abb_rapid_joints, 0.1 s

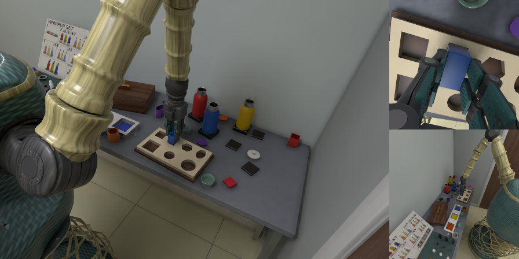R joints 148 9 5 130 -30 -20 30, 564 -223 83, 2 0 -100, -3 -100 0, 29. Torso joints 635. Base. Camera -137 -627 765, 71 32 -63, 48 -87 10
MoveAbsJ [148.2,8.7,4.8,129.9,-30.3,-20.3,29.7], vmax, fine, tool0;
g_MoveTo 29.0;
Set_torso [635.1];
Set_base [0.0,0.0,0.0];

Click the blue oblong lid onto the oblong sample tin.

MoveAbsJ [148.2,8.7,4.8,130.0,-30.3,-20.1,29.7], vmax, fine, tool0;
g_MoveTo 55.5;
Set_base [0.2,0.0,0.0];
